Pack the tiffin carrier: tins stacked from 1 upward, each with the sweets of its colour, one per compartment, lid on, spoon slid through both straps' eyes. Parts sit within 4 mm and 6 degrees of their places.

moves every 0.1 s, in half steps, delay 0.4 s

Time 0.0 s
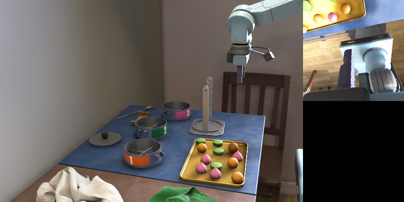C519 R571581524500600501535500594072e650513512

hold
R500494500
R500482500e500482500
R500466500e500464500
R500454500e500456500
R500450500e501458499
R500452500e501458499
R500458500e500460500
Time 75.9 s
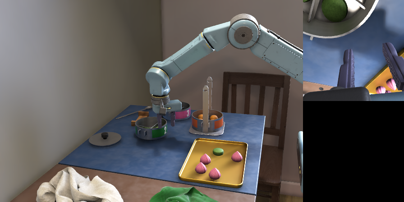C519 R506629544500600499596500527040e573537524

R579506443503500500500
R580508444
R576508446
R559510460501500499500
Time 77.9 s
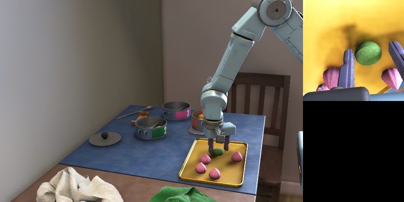C519 R547642516499600503596500529048e587520507

hold
hold
hold
R500482500
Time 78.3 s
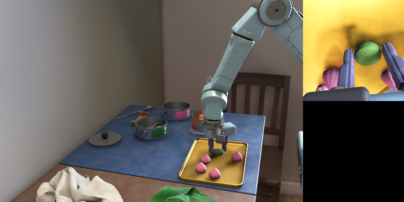C519 R547642516499600503596500529037e587520507

R496462504
R473456524
R448466550
R431474567
R425480573501502501500
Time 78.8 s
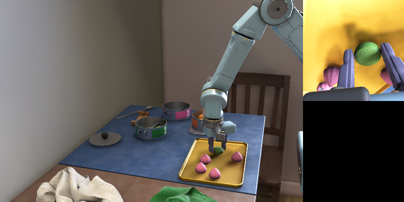C519 R547639516499600503596500529037e588519506

R421484574
R423486573
R424488574500500500500
R424490574
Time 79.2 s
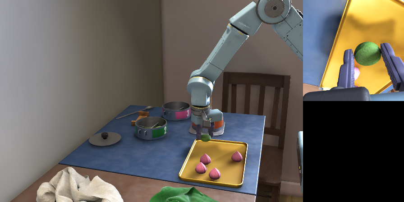C519 R537632525499600503596500529037e589519511

R421492574
R424492571
R423494573
R424494571
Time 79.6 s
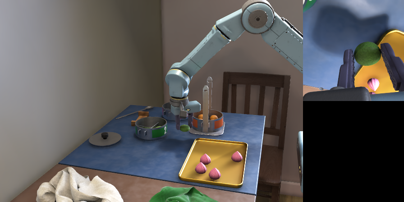C519 R518629544499600504596500528037e581527520

R432496563
R445498553
R451498547
R458502540
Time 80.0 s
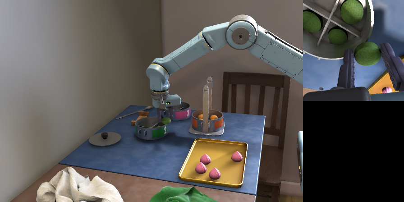C519 R504627558499600504596500528037e572540529

R466504531
R480504517
hold
hold
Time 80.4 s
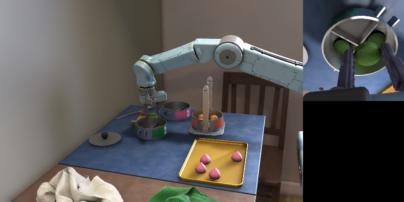C519 R490626572499600504596499528037e565558538

hold
R499510499500502500500
R499522499
R500542500
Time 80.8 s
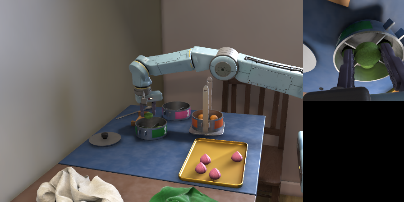C519 R486627575499600504596500528037e562569542

R500552500
R500548500
R500536500
R500518500
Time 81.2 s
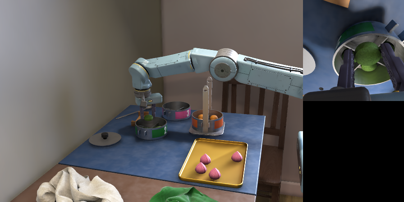C519 R486631575499600504596500527037e562570542

R500506500500500500503
R500502500
hold
hold
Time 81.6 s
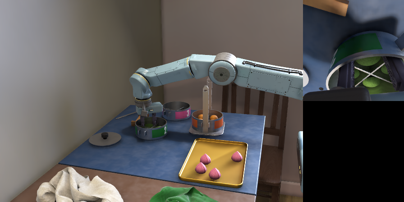C519 R486640575499600504596500527037e561574542

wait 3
R500486500
R500472500
R499452499
R500442497500502500500
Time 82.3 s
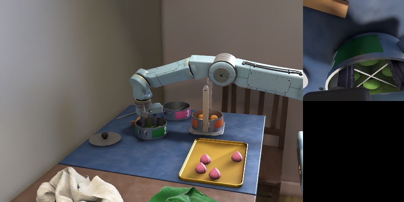C519 R486640575499600504596500527040e561574542

R511454491500516500500
R523476483500530500475
R530488476499534499500
R534492474497536500500
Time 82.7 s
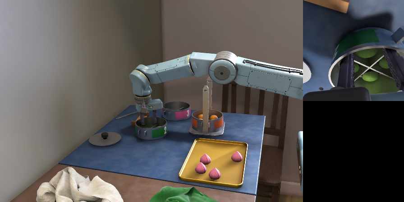C519 R486634575499600504596500527040e561572542

R535496473497536500500
R535496476500536500500
R534498474500536500500
R532498473497536500500
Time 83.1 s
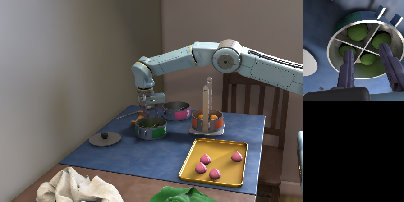C519 R490628571500600504600500509029e564560538

R531502474497534500500e517464483
R532504476499534501500
R527506479499530501500
R520508483499524499500
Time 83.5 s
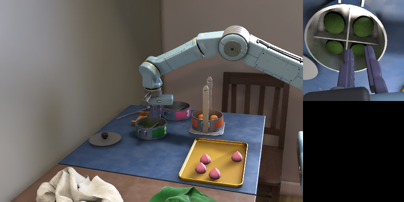C519 R498627565500600503598501481015e568548531

R511508494499514499500
hold
R500500500
hold
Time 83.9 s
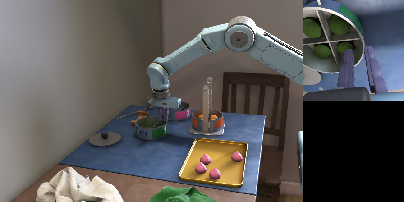C519 R505628560499600501590502457015e571541527

R500504500
R500518500
R501534499
R503536497
R506526497
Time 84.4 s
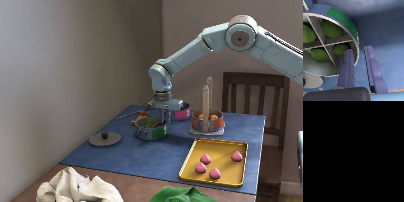C519 R506629559499600501587501451015e571540526

R506514497
R503506497
hold
R500500500500500500485
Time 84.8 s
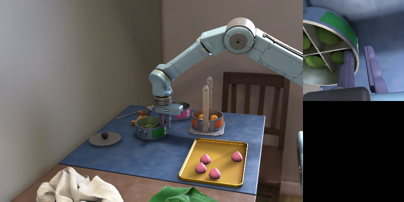C519 R506634559500600501587501452015e570543526

hold
R500500500
hold
hold
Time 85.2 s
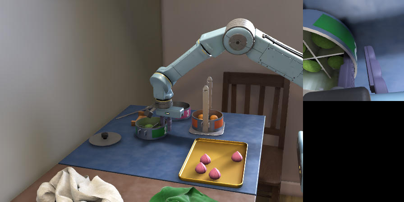C519 R507636558499600501587501451015e569543526

hold
hold
R500492500
R501484501
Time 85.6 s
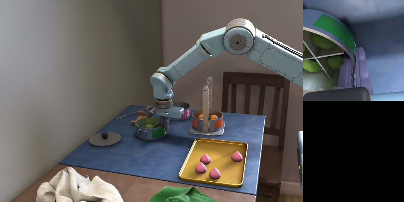C519 R507636558500600501587501451003e569543526

R507470510500498500500
R516460521501496501500
R527450532501494501500
R537440539501490501500
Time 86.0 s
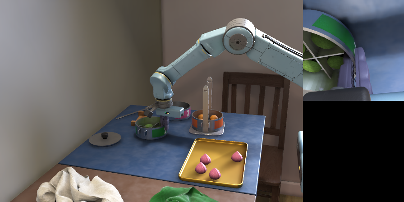C519 R507636558500600500587500451003e569543526

R548434542500490500500
R555430541500490500500
R560428539500490500500
R564428535500488500500
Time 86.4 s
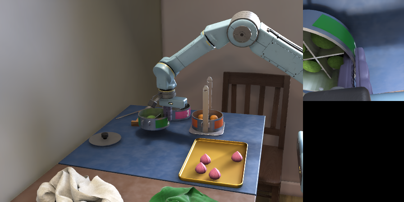C519 R512626564500600501589501455003e573537528

R568428528501488499500
R569430524501490501500
R572430518501490501500
R574432511500490500500
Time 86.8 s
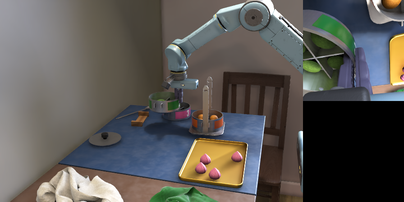C519 R524611572500600500593500463003e584525532

R576434502500492500500
R579438497500496500500
R578446490
R575456484
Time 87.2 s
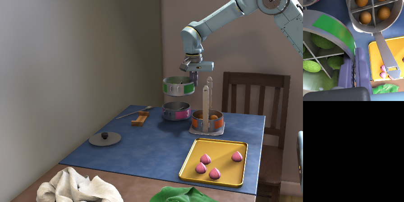C519 R540596577500600501596501471003e599513532

R564472481
R551488480
R531502486
R514510491
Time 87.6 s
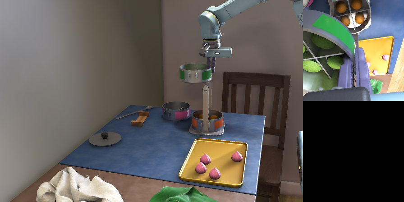C519 R558583575500600501596501474003e615503528

R503510497
hold
hold
R500498500
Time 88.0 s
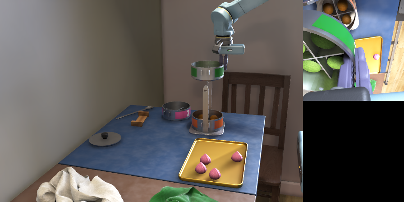C519 R567581572500600501596500473003e626499524

R500500500
R500512500
R500524500
R500536500
R503544500500500503500
R500550500
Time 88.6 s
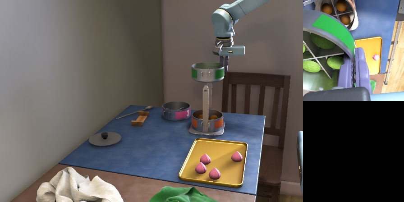C519 R567583572500600501596500473003e626499524

R500554500
R500564500
R500572500
R500574500
